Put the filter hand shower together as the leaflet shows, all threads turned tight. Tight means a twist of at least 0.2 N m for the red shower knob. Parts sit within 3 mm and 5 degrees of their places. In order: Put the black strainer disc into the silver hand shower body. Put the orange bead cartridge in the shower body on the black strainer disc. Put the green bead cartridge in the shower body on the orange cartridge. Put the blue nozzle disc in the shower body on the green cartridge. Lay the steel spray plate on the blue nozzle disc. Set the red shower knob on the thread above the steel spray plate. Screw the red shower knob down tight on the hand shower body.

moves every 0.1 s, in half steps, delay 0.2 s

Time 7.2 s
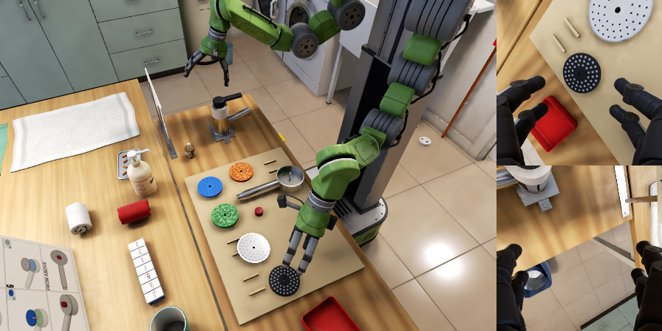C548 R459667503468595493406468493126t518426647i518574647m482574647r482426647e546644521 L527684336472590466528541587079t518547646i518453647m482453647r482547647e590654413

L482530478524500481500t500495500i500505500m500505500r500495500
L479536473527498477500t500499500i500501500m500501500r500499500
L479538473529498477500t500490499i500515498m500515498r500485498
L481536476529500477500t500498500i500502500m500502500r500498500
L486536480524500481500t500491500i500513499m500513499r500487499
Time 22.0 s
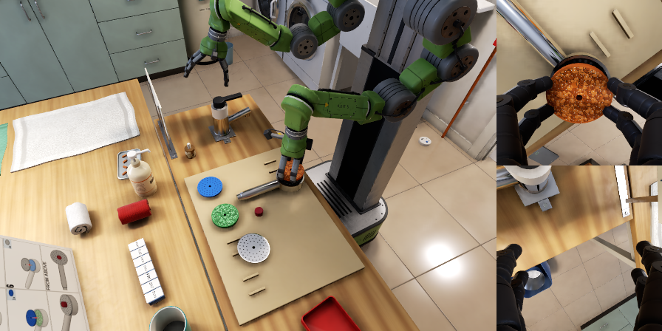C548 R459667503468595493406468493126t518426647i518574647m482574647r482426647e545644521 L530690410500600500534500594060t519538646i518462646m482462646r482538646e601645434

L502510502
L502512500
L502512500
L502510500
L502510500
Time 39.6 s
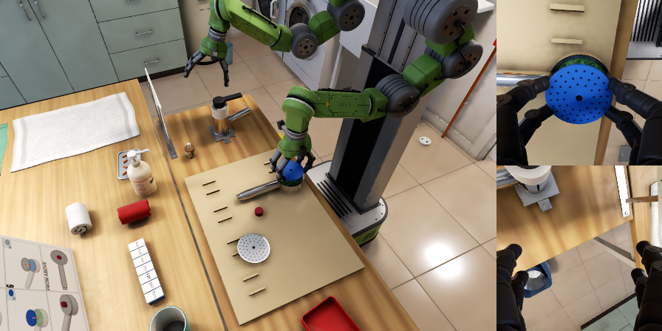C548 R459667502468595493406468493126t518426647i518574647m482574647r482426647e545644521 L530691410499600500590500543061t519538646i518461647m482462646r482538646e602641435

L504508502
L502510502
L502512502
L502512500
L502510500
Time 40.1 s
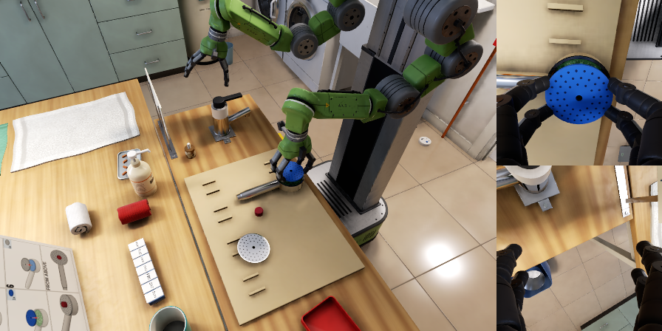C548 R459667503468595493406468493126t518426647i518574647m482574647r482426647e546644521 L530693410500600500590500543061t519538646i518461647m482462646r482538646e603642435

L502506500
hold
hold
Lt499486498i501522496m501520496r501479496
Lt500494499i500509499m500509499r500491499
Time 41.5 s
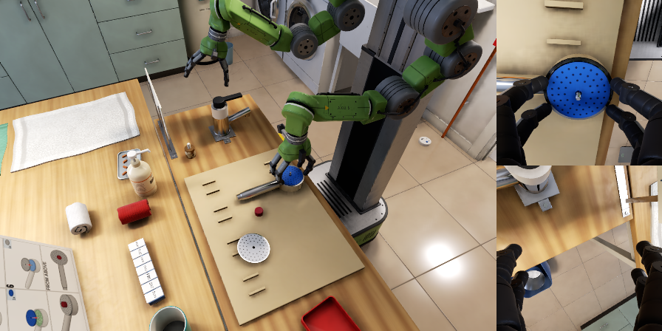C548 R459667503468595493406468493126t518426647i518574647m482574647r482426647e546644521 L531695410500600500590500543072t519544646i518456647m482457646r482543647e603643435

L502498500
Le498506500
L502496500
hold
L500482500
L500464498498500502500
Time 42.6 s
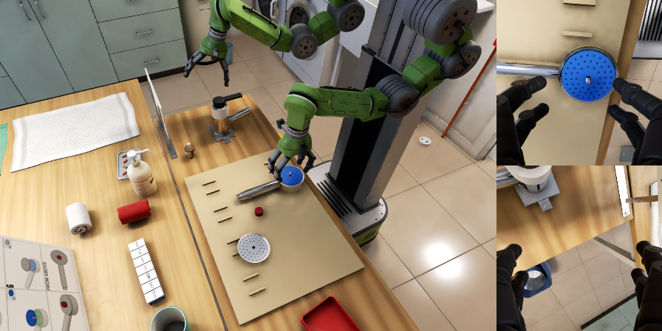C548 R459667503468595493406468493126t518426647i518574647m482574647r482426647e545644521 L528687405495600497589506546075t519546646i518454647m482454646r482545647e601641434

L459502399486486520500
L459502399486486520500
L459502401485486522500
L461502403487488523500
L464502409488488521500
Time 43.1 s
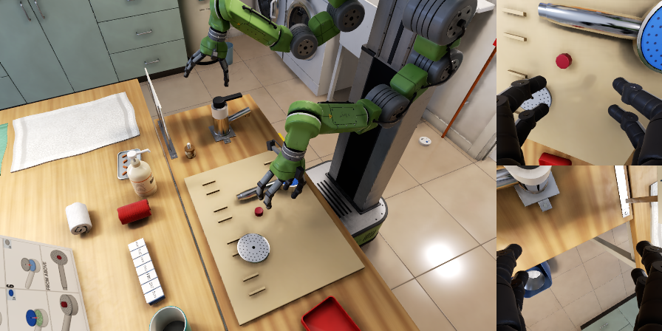C548 R459667502468595493406468493126t518426647i518574647m482574647r482426647e545644521 L517686378479597484580526554075t519546646i518454647m482454646r482545647e593645427

L470500426490490517500
L480502449492494513500
L489500473
L497500492498498504500
hold
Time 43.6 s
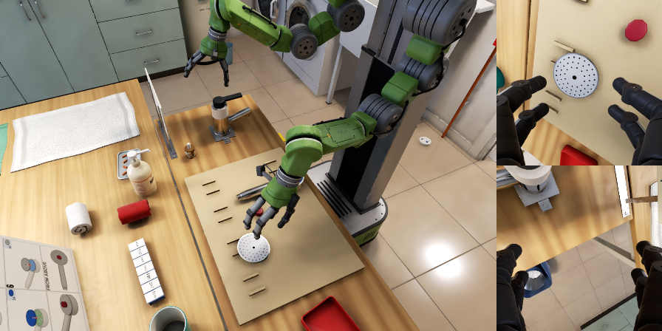C548 R459667502468595493406468493126t518426647i518574647m482574647r482426647e545644521 L508686357467591474569542559075t519546646i518454647m482454646r482545647e588647420

hold
hold
hold
L496504498508490501500
L493510493516476500500
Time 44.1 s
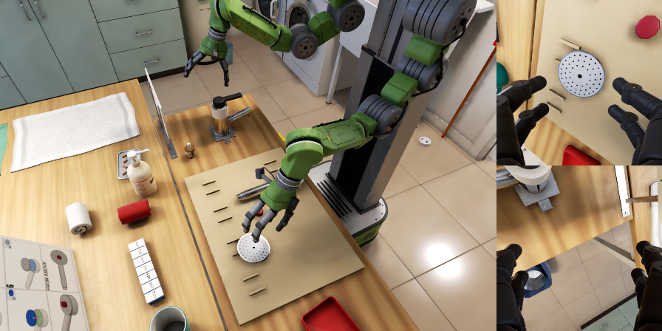C548 R459667503468595493406468493126t518426647i518574647m482574647r482426647e546644521 L507687356466590473568544559075t519546646i518454647m482454646r482545647e588647420

L489516489524464499500
L487520486529456497500
L486520484531452495500
L487520486529450493500e452472458
L487522488527450491500e452472458
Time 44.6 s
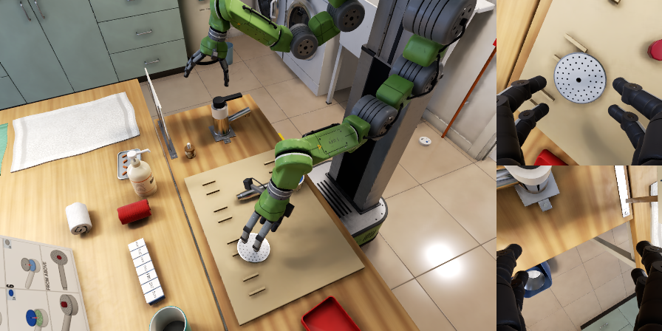C548 R459667502468595493406468493126t518426647i518574647m482574647r482426647e545644521 L505691353474595481548530582075t519546646i518454647m482454646r482545647e581643415

L487522488525450491500e454468459
L489524491519460494500e463474468
L494526495513472495500e476484477
Re498498500 L498526500506486497500e485498488
L498520500
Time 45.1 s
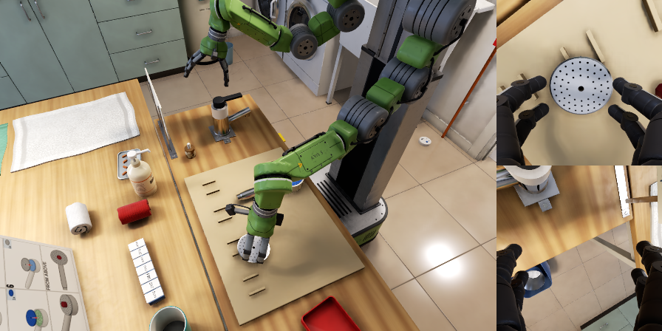C548 R459667502468595493406468493126t518426647i518574647m482574647r482426647e546645521 L502698351486599495512507599075t519546646i518454647m482454646r482545647e570636404

L500512500
hold
hold
hold
Lt500494500i500506500m500506500r500494500
Lt500488500i500511500m500511500r500489500
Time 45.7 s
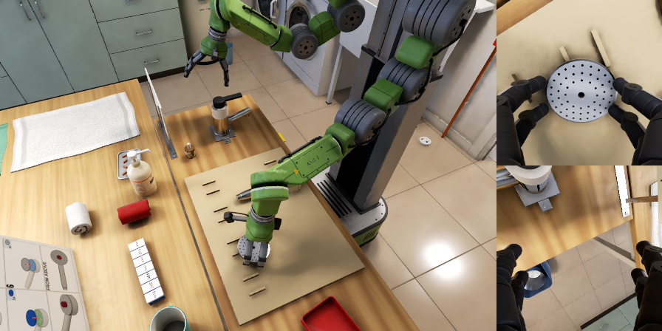C548 R459667502468595493406468493126t518426647i518574647m482574647r482426647e546644521 L501702350487599496508505600075t519546646i518454647m482454646r482545647e568636403

Li500512500m500512500r500488500
L502500502t500496499i500508499r500492499
Lt500494499i500511498m500511498r500488498
Lt500493499i500512498m500512498r500487498
L502502502i500513498m500514498r500485498
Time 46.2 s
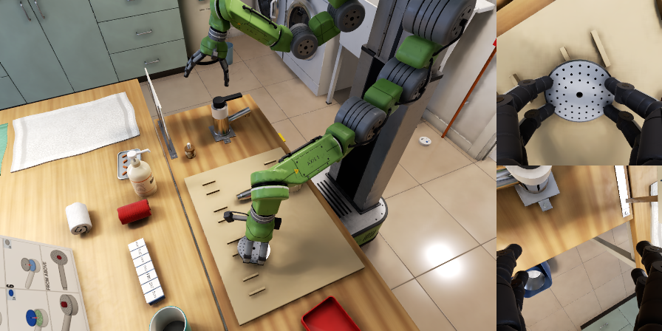C548 R459667503468595493406468493126t518426647i518574647m482574647r482426647e546644521 L501701350487599496508506600058t519536646i518462647m482462646r482539646e568636403

Lt499491499i500515498m500515498r500484498
Li500516497m500517497r500482497
Lt500489498i500518497m500518497r500481497
Lt500488498i500519496m500520496r500479496
Lt500487498i500521496m500521496r500478496
Lt499486497i500522495m500522495r500476495
Lt499485497i500524495m500524495r500475495
Li500525495m500525495r500474495
L502496502t500483497i500526494m500527494r500472494e500488500
L502484502t500482496i500528493m500528493r500471493e500486500
L504458504i500529493m500529493r500469493
L507428511500500498500t499480495i500530492m500531492r500468492
L516426532500500496500i500532491m500532491r500467491
L533450566503500494500t499478495i500533491m500533491r500465491
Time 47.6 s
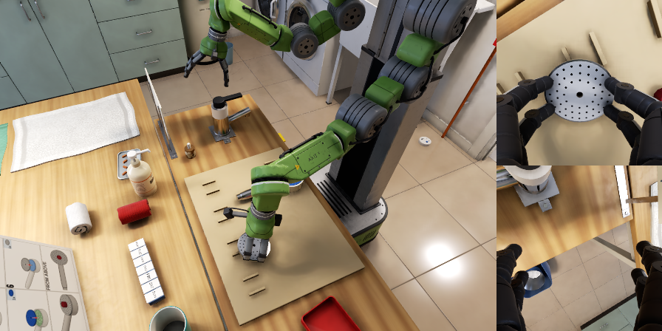C548 R459667502468595493406468493126t518426647i518574647m482574647r482426647e546644521 L501696351487599496508505600058t519536646i518462647m482462647r482539647e569634403

L548478594503500492500t499478494i500534490m500535490r500464490
L553492603503500492500t499477494i500536489m500536489r500463489
L555500603503500494500t499476493i500537488m500537488r500462488
L555502603503500494500t499475493i500538488m500538488r500460488
L555500603503500492500e556508555
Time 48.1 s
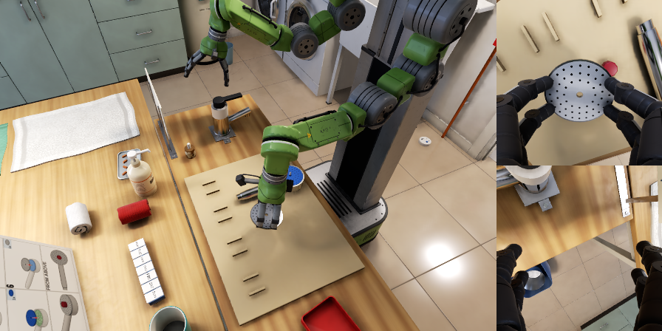C548 R459667503468595493406468493126t518426647i518574647m482574647r482426647e546644521 L511687370492600497508504600058t519536646i518462647m482462647r482539647e578633415

L553500603505500493500e555512551
L553502603505500493500e555516545
Re498500500 L553506601503500492500e556520541
L546506590503500494500e551512532
L536510569503500494500e538504520
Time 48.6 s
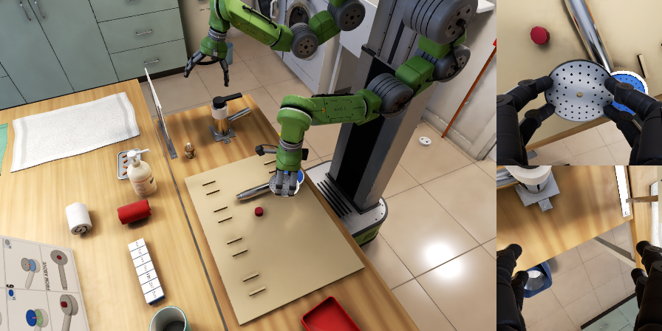C548 R459667503468595493406468493126t518426647i518574647m482574647r482426647e546644521 L525687397497600498508502600058t519536646i518462647m482462647r482539647e594637430

L523508541
L510506517
L504500504
hold
L502498500502500500500
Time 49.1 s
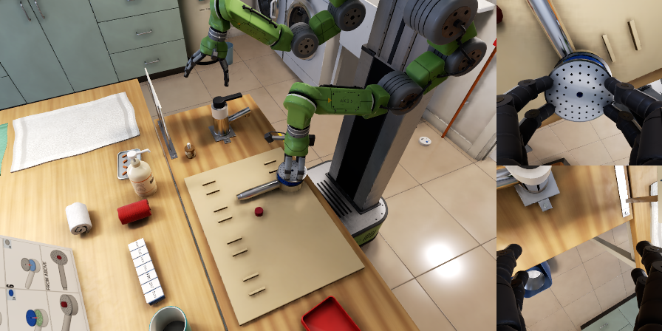C548 R459667503468595493406468493126t518426647i518574647m482574647r482426647e546644521 L531689409500600499508501600058t519536646i518462647m482462647r482539647e603639435

hold
hold
L500502502
L498506502
L498508504
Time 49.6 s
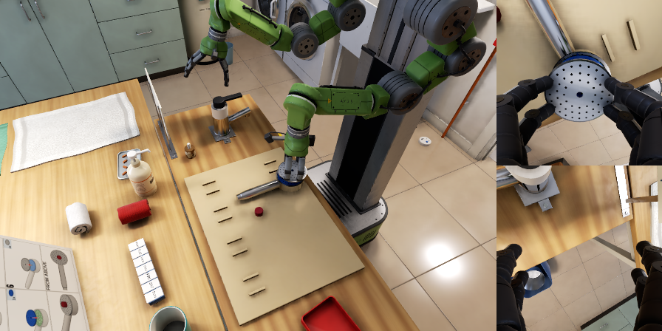C548 R459667503468595493406468493126t518426647i518574647m482574647r482426647e546644521 L531689409500600500508500600058t519536646i518462647m482462647r482539647e603639435

L498508504
L498510504
L500510502
L502510500
L502510500
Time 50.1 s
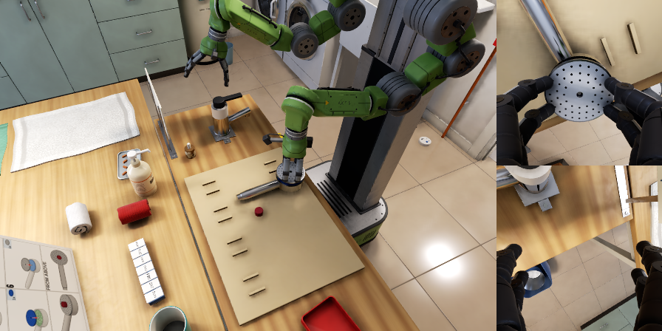C548 R459667503468595493406468493126t518426647i518574647m482574647r482426647e546644521 L530692410500600500508500600058t519536646i518462647m482462647r482539647e603640435

L502512500
L502510500
hold
hold
hold
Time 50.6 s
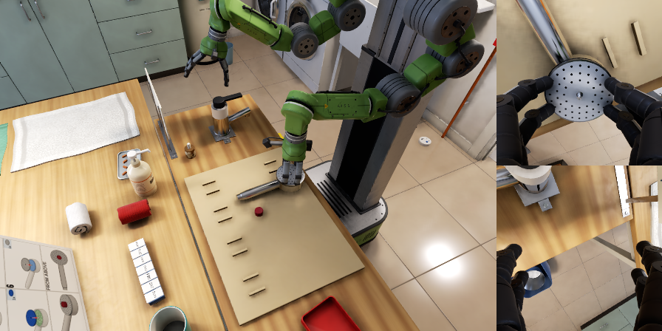C548 R459667503468595493406468493126t518426647i518574647m482574647r482426647e546644521 L530694410500600500508500600058t519536646i518462647m482462647r482539647e603641435

Lt499476493i500537488m500537488r500462488
Lt499485497i500525494m500525494r500474494
Lt499501500i500504499m500505499r500494499
Lt499510500i500493500m500493500r500506500
Lt499511500i500491500m500491500r500508500
Li500490500m500490500r500509500
Lt500503500i500495500m500496500r500504500
Li500499500
Lr500499500
hold
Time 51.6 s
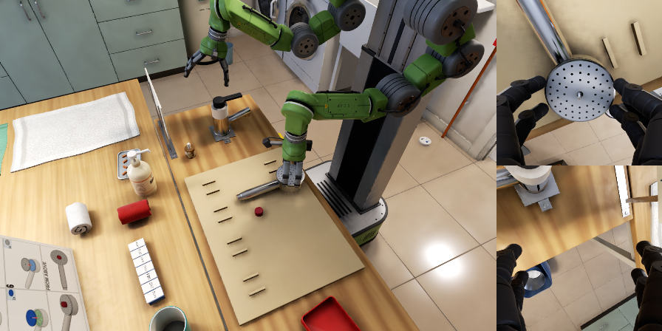C548 R459667503468595493406468493126t518426647i518574647m482574647r482426647e546644521 L530694410500600500508500600077t518546646i518454647m482454647r482547647e603641435

L502498502
hold
L500490500
L500470498498496502500
L494454485495488507500
L473460453492468519500
L455476422490452531500
L444492407490446535500
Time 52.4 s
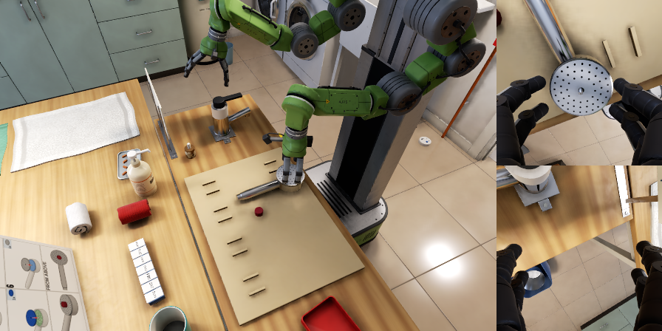C548 R459667503468595493406468493126t518426647i518574647m482574647r482426647e546644521 L529689409497600498505502600077t518546646i518454647m482454647r482546647e603639435

L446502407492450535500
L456504426495462530500
L473502453495474522500
L488500479497486512500
hold
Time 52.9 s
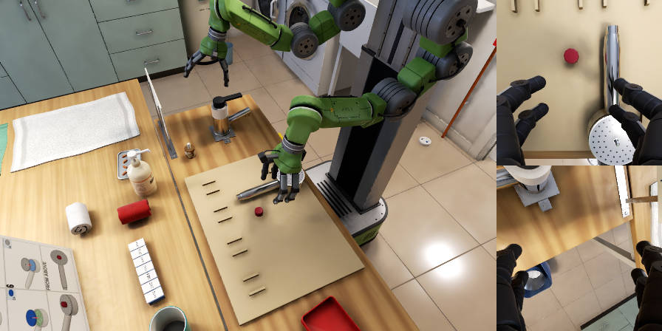C548 R459667502468595493406468493126t518426647i518574647m482574647r482426647e546644521 L516687387474596486463503593077t518546646i518454647m482454647r482546647e599643432

hold
L502500500
L500500500t500496500i500504500m500504500r500496500
L498504498502500498500t500491500i500509500m500509500r500491500
L496508498505500494500t500489500i500512500m500512500r500488500
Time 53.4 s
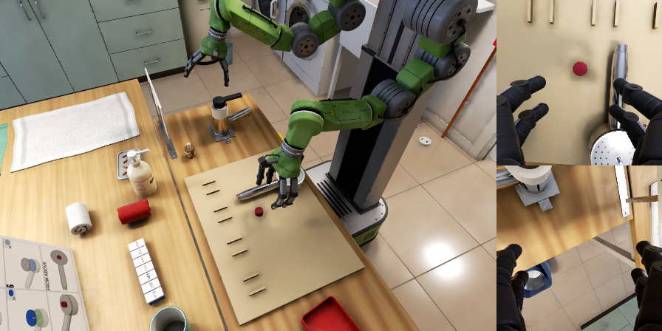C548 R459667503468595493406468493126t518426647i518574647m482574647r482426647e546644521 L514687384470594483457503590077t518546646i518454647m482454647r482546647e599643431

L494512497505500491500t500488500i500512500m500512500r500488500
L492514497505500489500t500488500i500512500m500512500r500488500
L491516495508500487500t500496499i500506499m500506499r500494499
L491516495510500485500t500499500i500501500m500501500r500499500
L491518495510500485500t500497500i500504500m500504500r500496500
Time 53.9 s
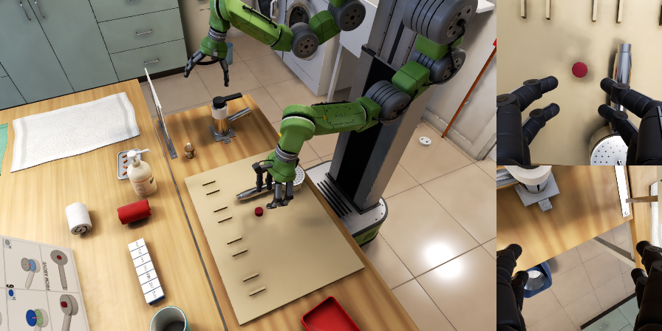C548 R459667503468595493406468493126t518426647i518574647m482574647r482426647e546644521 L512690384477597487457502590044t518530647i518469647m482469647r482531647e594642429

L491518495508500485500t500491498i500512497m500512497r500487497
L491518495508500485500t501500500i500501500m500501500r500499500
L491518495508500485500t500498500i500503500m500503500r500497500
L493518495508500485500t500502501i500497501m500497501r500504501
L496518498508500487500i500499501m500499501
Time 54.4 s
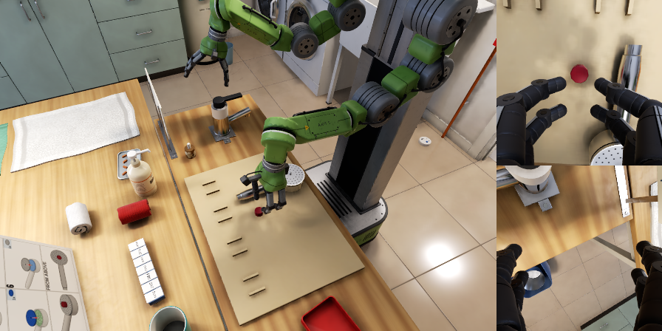C548 R459667503468595493406468493126t518426647i518574647m482574647r482426647e546644521 L510695382491600495457501590034t519526646i518476645m482476645r482524646e584639423

L498518498505500493500
L500516500
L502516500500500500500
L502512500
L502510500
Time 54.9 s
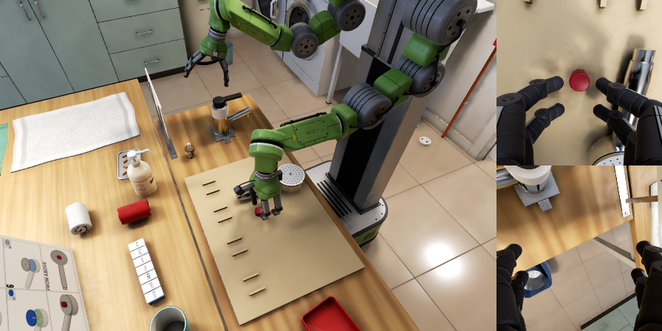C548 R459667502468595493406468493126t518426647i518574647m482574647r482426647e546644521 L509700382499600500457500590036t518526646i518474647m482474647r482526646e577637419

L502508500
L502504500
hold
hold
Rt500504500i500496500m500496500r500504500 Lt500497501i500504500m500504500r500497501
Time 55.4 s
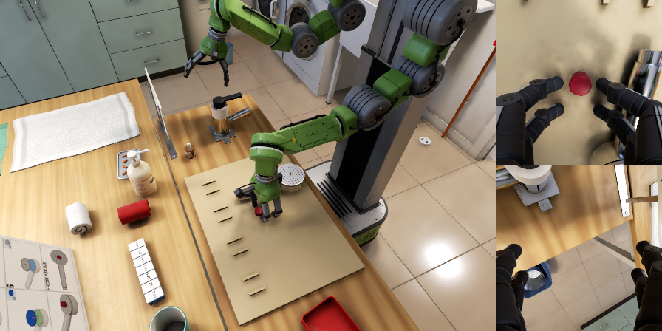C548 R459667502468595493406468493126t518426647i518574647m482574647r482426647e546644521 L509703382499600500457500590036t518526646i518474647m482474647r482526646e577638419

Rt500509500i500491500m500491500r500509500 Lt500492501i500510500m500510500r500491501
Rt500512500i500488500m500489500r500511500 Lt500499500i500503500m500503500r500498500
Rt500510500i500489500m500489500r500511500 Lt500493498i500511497m500511497r500489497
Rt500507500i500489500m500489500r500511500 Lt500496500i500503500m500503500r500496500
Rt500505500i500489500m500489500r500511500 Li500504500m500504500r500496500
Rt500505500i500489500m500489500r500511500 Lt500499499i500503499m500501500r500499500
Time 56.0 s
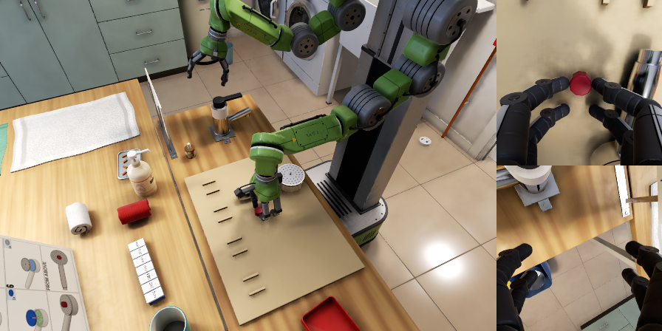C548 R459667503468595493406468493105t518439647i518560647m482560647r482440647e546644521 L509703382499600500457500590023t518521646i518482646m482483646r482518646e577638419

Rt500506500i500489500m500489500r500511500 Lt500493497i500514495m500510496r500490496
Rt500507500i500490500m500490500r500510500 Lt500486493i500522490m500519491r500481491
Rt500508500i500496500m500496500r500504500 Lt500483493i500524489m500520490r500480490
Rt500509500i500497500m500496500r500504500 Lt500482493i500524489m500515493r500486493
Rt500498500m500498500r500502500 Lm500512495r500488495
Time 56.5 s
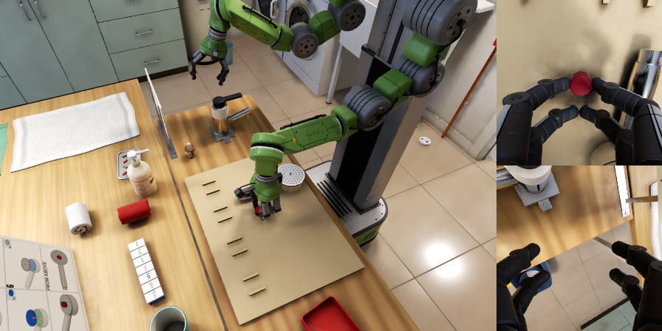C548 R459667503468595493406468493079t518449647i518544647m482544647r482456647e546644521 L509703382499600500457500590020t518519646i518483646m482494642r482506642e577638419

Rt500502500i500489499m500489499r500511499
Rt500501500i500499500m500499500r500501500
Rt500505500
Rt500504500i500504500
R502492498500502500500
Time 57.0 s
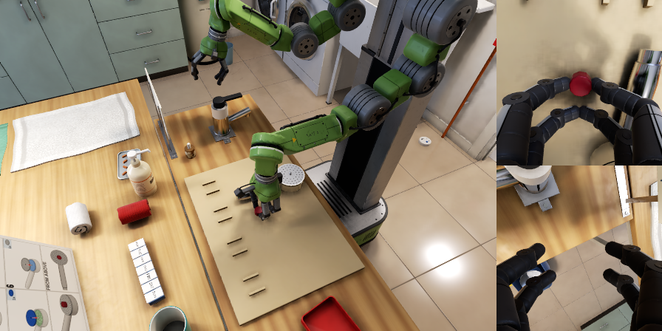C548 R459667503468595493406468493069t518454647i518539647m482539647r482461647e546644521 L509703382499600500457500590019t518518646i518483646m482495642r482506642e577638419

R507472491496508496500
R512450479495514491500
R519428460493522487500
R525420436492528485500e471434476
R532436411490530483500e471444469 Le498508500
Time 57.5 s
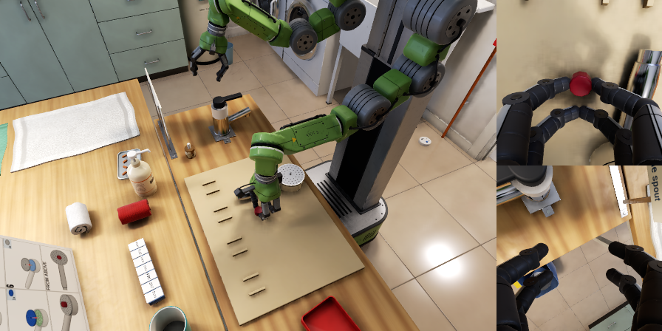C548 R461660499472596493404472501068t518457647i518542647m482542647r482458647e544639520 L509703382499600500457500590019t518518646i518483646m482495642r482506642e577638419

R536464393492532481500e474458461 L500496500e498514500
R538488384492534481500 L502488502
R538498382492534481500e483468456 L502466502e498498500
R542510382492534481500 L506440505500496500500
R542520384494534481500 L514428516500492500500
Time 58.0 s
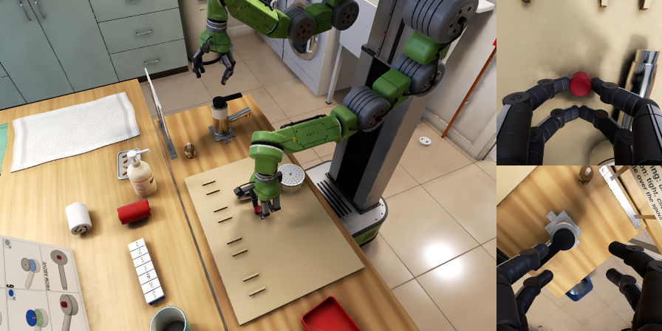C548 R469649473485599493405488530068t518457647i518542647m482542647r482458647e538625512 L509701382499600500457500590019t518518646i518483646m482495642r482506642e577640419

R541530388494534481500e482494448 L537442545500490500500
R543540390496536481500 L558468569502490498500
R542550394496536481500 L569486584502488498500
R540556398496534481500 L571498587500488498500
R540560398498534482500 L571506587500488498500e580510543
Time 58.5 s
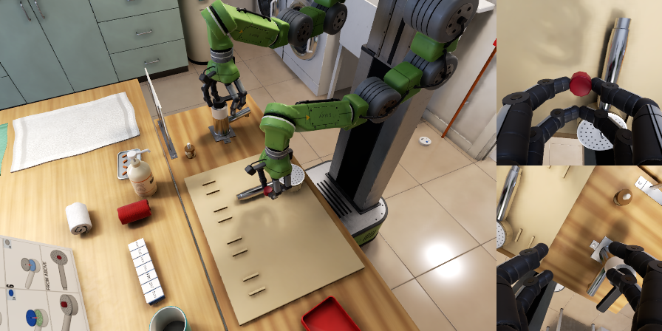C548 R481657443501600492418505558068t518457647i518542647m482542647r482458647e534621498 L517688392499600500451500587019t518518646i518483646m482495642r482506642e584636425

R538564398500534482500e484496444 L564508578502490498500e573516535
R536568399500536482500 L551510562502492498500e556512525
R533566403500534482500 L533510542502494498500
R533566409500532484500 L518508522
R528560419502530486500
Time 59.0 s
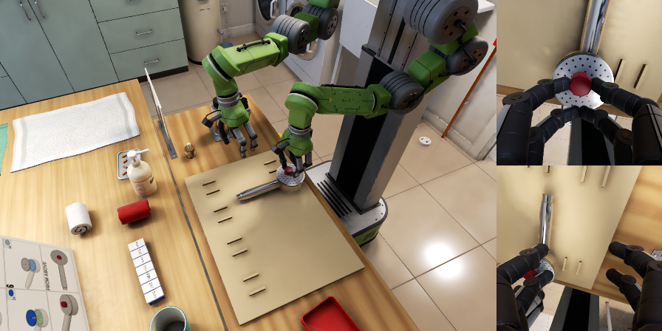C548 R491673416516598492442516580068t518457647i518542647m482542647r482458647e530619483 L533689411499600499443500582019t518518646i518483646m482495642r482506642e604639435

R519548440501524490500
R513532461499516494500
R506516483e495508487 Le498498500
Re498508498
hold
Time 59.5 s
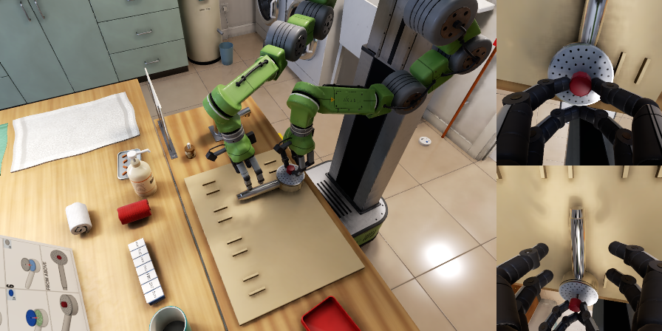C548 R497685399525596490461519590068t518457647i518542647m482542647r482458647e526617469 L534690412500600500442500582019t518518646i518483646m482495642r482506642e607639436

L502498502
hold
hold
R500498504
R500498504
hold
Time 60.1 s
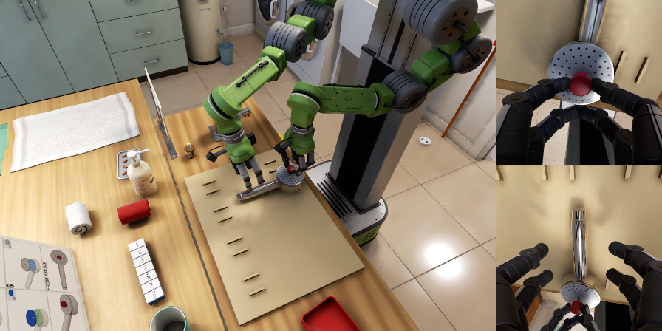C548 R497686399524596489461520590068t518457647i518542647m482542647r482458647e526618469 L534690412500600500442500582019t518518646i518483646m482495642r482506642e607638436

hold
R506520501500502498500t500504500i500496500m500496500r500504500
R512544499t500509500i500490500m500491500r500509500
R516558498t500512500i500488500m500488500r500512500
R517558496500502500500t500512500i500488500m500488500r500512500
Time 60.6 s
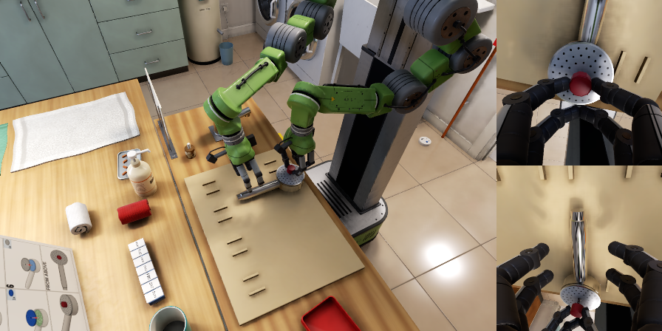C548 R498689399525596489462520590065t518459647i518540647m482540647r482460647e526618469 L534690412500600500442500582019t518518646i518483646m482495642r482506642e607638436

R512548497t500513500i500488500m500487500r500513500
R508532501t500513500i500488500m500487500r500513500
R506516503t500514500i500488500m500487500r500513500
R504504502t500507500i500488500m500488500r500512500
Rt500506497i500494498m500493497r500507497
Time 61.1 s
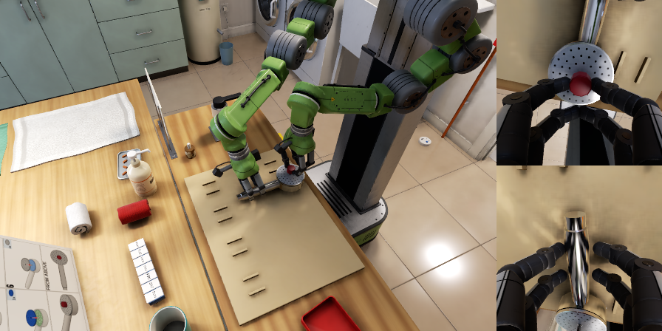C548 R501701398525596490463520591028t518478647i518522647m482522647r482478647e526623468 L534690412500600500442500582019t518518646i518483646m482495642r482506642e607638436

Rt500515493i500481491m500479490r500519491
Rt500524488i500469483m500468482r500531482
Rt500526487i500468482m500467481r500533481
Ri500469483m500468482r500532482
Rr500532483
Rt500524488m500468483r500531483
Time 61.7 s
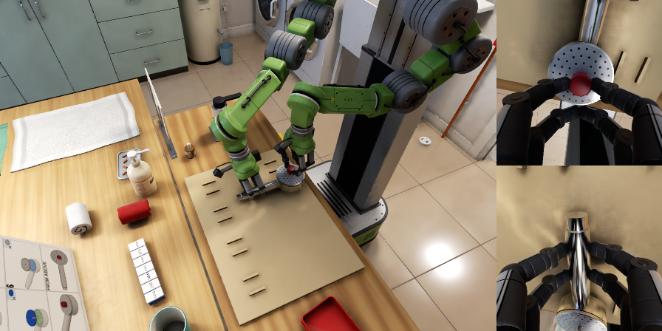C548 R501701398525596489462520591021t518481646i518518646m482518646r482483646e527623468 L534690412500600500442500582019t518518646i518483646m482495642r482506642e607638436

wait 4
L502500502
L502506504
L501510506
L501510506
L502510504
L502512502
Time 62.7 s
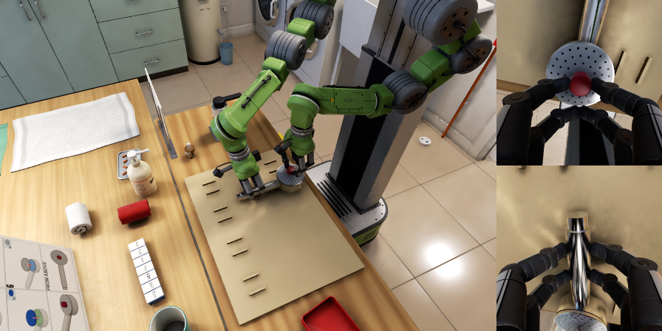C548 R501701398525596490462520591021t519481646i518518646m482518646r482483646e527623468 L534691413500600500442500582019t518518646i518483646m482495642r482506642e607639436

L502498502
R502498502
hold
hold
hold
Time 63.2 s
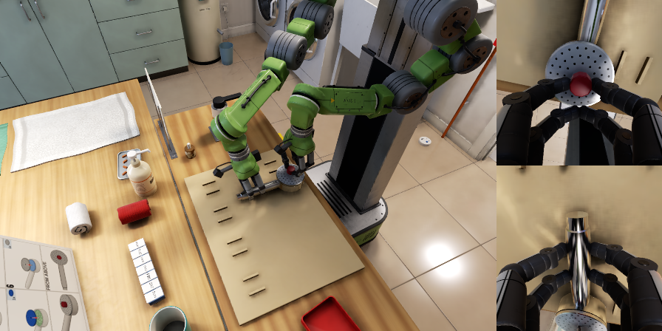C548 R501701398525596490462520591021t519481646i518518646m482518646r482483646e527623468 L534692413499600500442500582019t518519646i518484645m482495642r482506642e607639436

hold
L502492502
L502486502
hold
Le496504500
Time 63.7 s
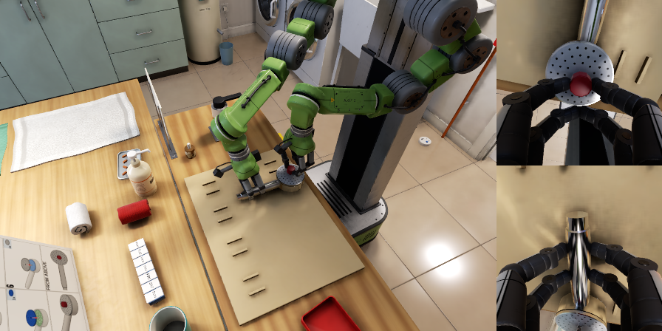C548 R501701398525596490462520591021t519481646i518518646m482518646r482483646e527623468 L534691413500600500442500582019t518519646i518484645m482495642r482506642e607639436

hold
hold
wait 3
L500498504
hold
hold
